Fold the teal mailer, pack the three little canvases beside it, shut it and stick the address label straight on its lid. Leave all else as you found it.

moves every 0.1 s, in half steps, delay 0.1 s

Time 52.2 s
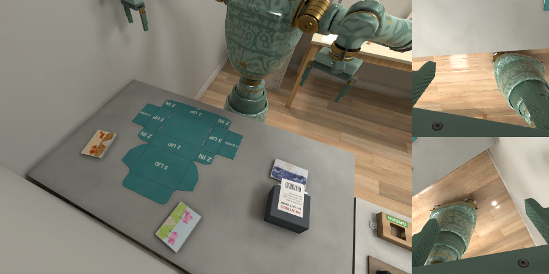C553 R422605491500600499427501569110e445576555 L595609377500600500427500569110e659575404

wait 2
R502500499499496498500
R505502497498492497500
R509502492496488498500 L501498502
R512504489494484497500
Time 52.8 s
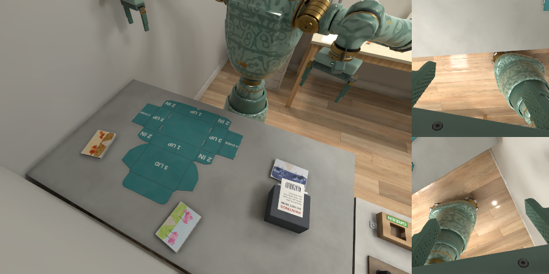C553 R423605490502600498425502566110e444577555 L595609377500600500427500569110e659575404

R514506485492478493500e499502498
R518508483491472492500e500498500
R522506478488470491500e500502500 L500500500
R527506475484466488500e499506498
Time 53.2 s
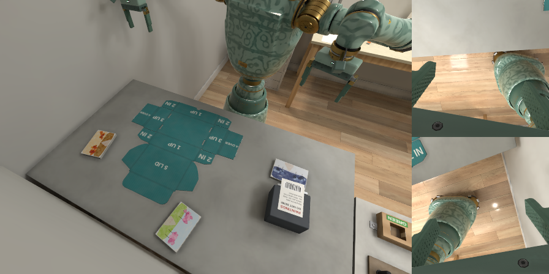C553 R426606487507599493414510550110e444577555 L595608377500600500427500569110e659575404

R532506471481462488500e499510498
R537504468477460488500e499508503
R543502462473458485500e499506498
R546496460469456486500e500508500
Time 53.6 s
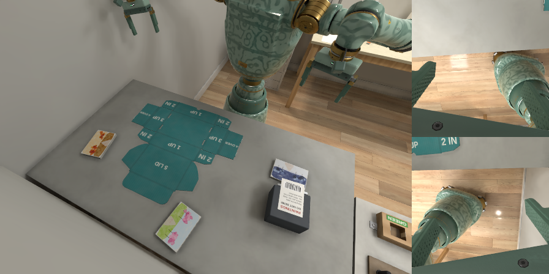C553 R434608480520596481405523520110e444579555 L595609377501600500428500569110e659575404

R550492458463456484500e499510498
R553488456460458482500e500510504
R557480451455460482500e499510498
R558470448448462481500e499512498
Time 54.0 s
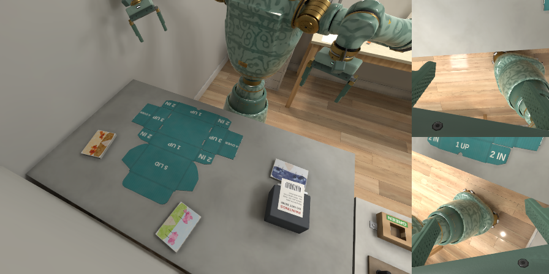C553 R445606470540585466408535480110e444580554 L595609377500600500427500569110e659575404

R558460448444466479500e500512504
R555450450441472478500e500512504
R549440449437480478500e500514504
R540430449436488477500e500516500
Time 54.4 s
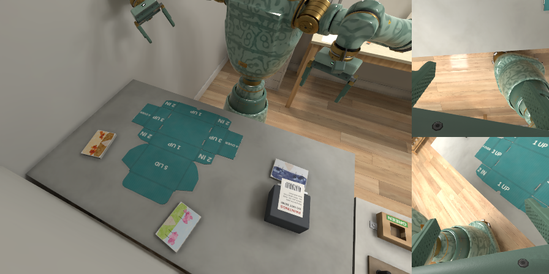C553 R457597458561559447423530444110e444583554 L595609377500600500427500569110e659575404

R529424454436496477500e500516504
R514420455438504476500e500514504
R496418456439512475500e501516502
R479420459444522474500e501518502
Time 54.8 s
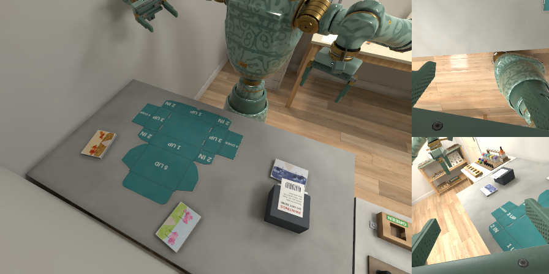C553 R462580448569518430428513432110e444586554 L595609377500600500427500569110e659575404

R462428462450530473500e501518502
R445440464459538473500e501516506
R430454466468544472500e501514506
R420472469480546472500e501516502
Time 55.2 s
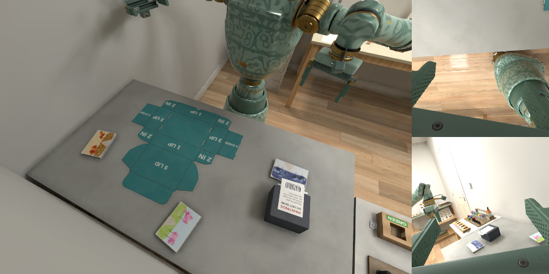C553 R453565439550479416415506448110e444589554 L595609377500600500427500569110e659575404

R417490471490548474500e501514502
R421508471500546475500e502512503
R428528470512544477500e501510497
R441550465522540483500e500510488
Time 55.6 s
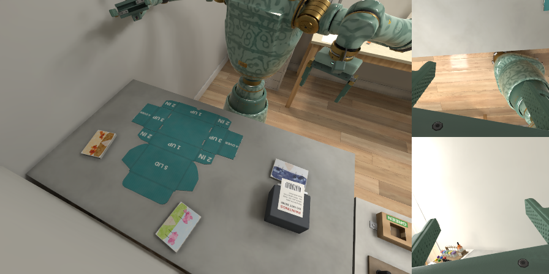C553 R435564433515468406405522478110e444591554 L595608377500600500427500569110e659575404

R460574454534536492500
R485600442546528504500e501516458
R507618436556516514500e503522445
R528628440561504523500e506526434
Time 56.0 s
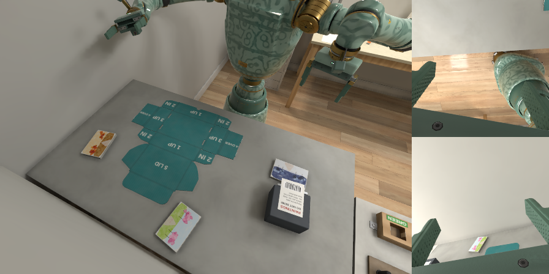C553 R428582421490495401404526509110e444594549 L595608377500600500427500569110e659575404

R543628450562490529500e509524435
R547618466561480530500e512518436
R550608483560474528500e514514444
R545592502555468524500e513510451
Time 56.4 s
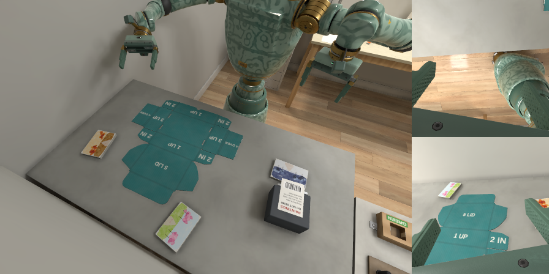C553 R437609411495538408400501506110e446599535 L595609377500600500428500569110e659575404

R539572517549464521500e511504459
R534556527544462516500e509498467
R527542535539462512500e506494471
R523530540535460510500e505492476
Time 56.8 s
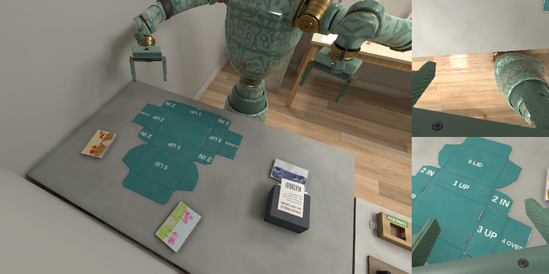C553 R445624415509568427403489477110e449600526 L595609377500600500428500569110e659575404

R522518543532460507500e504490479
R518510543526462506500e504490484
R517504541521462504500e504490484
R514498540517462502500e504490486
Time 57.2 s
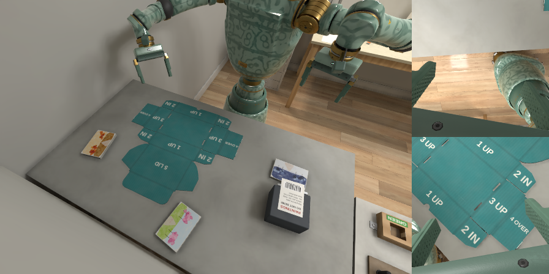C553 R449629423524582449415492448110e449599522 L595609377500600500427500569110e659575404

R512496537514464501500e504490486
R512494533512466500500e504490486
R510494529510468501500e504492491
R508494526505472501500e502494492
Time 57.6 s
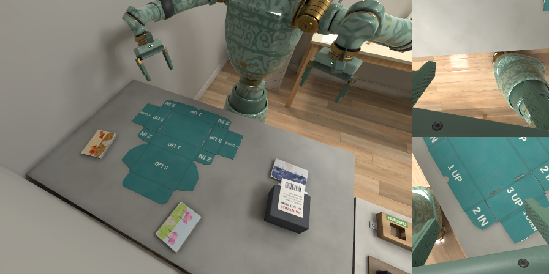C553 R452628431535587465432497426110e450597519 L595609377500600500427500569110e659575404

R506492522504474500500e502494492
R505492520504478500500e502494492
R504494516503484501500
R503496510500488500500
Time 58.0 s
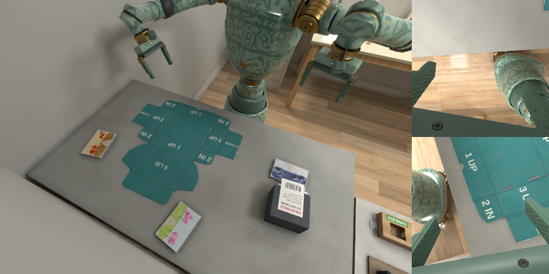C553 R454627435540588475447500415110e451595517 L595609377500600500427500569110e659575404

R502498508502492499500
R502498503502494499500
R501498502500498500500
hold
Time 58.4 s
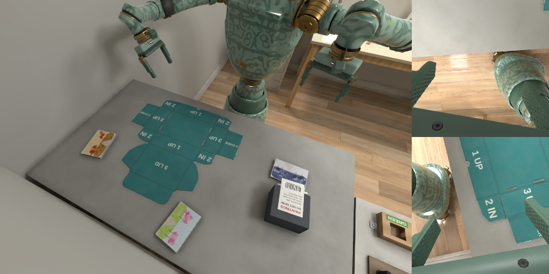C553 R454626437541588478452500412110e451595517 L595609377500600500427500569110e659575404

hold
hold
hold
B503502501
B507505502
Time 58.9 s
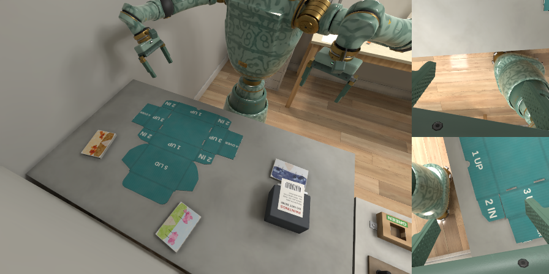C553 R454626437541588477452500412110e451595517 L595609377500600500427500569110e659575404

B511508503
B514511504
B517513505
B520515506
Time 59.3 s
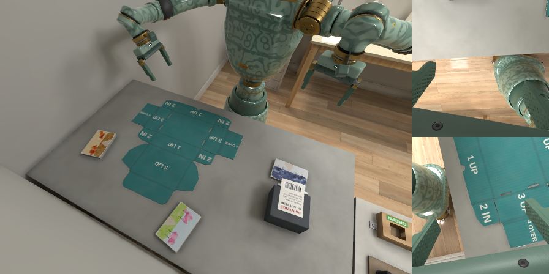C553 R454626430541588478453500412110e450595510 L596609372500600500427500568110e659575399

B523517507
B524518508
B524518508
B525519507
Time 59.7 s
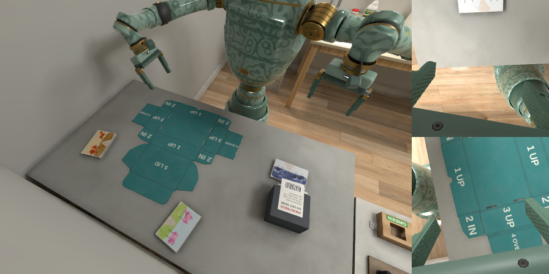C553 R455626416542588479455500411110e449595496 L597609360500600500425500567110e661575389

B524519507
B523517507
B521515507
B518514505
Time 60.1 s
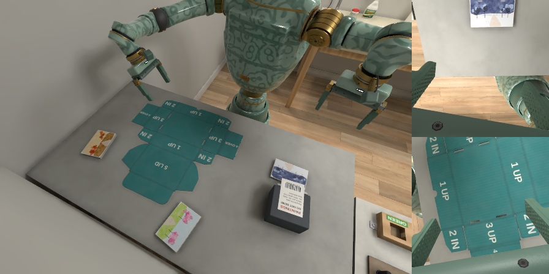C553 R456626400542588480457500410110e448595480 L600609348500600500424500565110e662575378

B515511504
R501498502 B512509504
B508506503
hold
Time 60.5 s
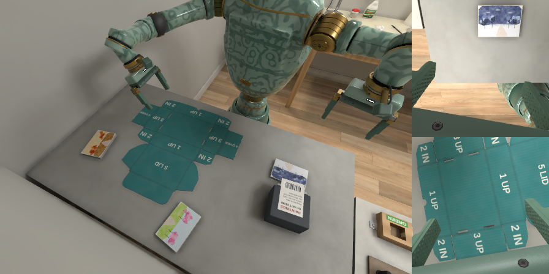C553 R457626389543588480458500409110e448595469 L601609339500600500423500564110e663575371

hold
hold
hold
hold
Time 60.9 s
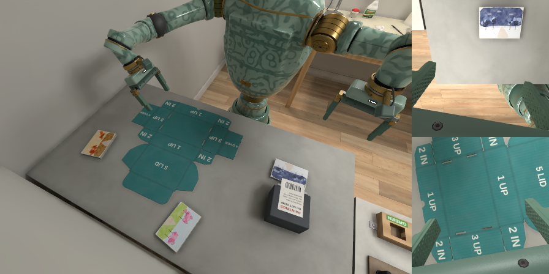C553 R457626388543588480458500409110e448595468 L602608339500600500423500564110e663575370

R500502500 L500502500
R500512500e497516499 L500512500e497522495
R500530500e494536497 L500528500e495546491
R499548498502500499500e490550499 L499544498502500499500e495558491
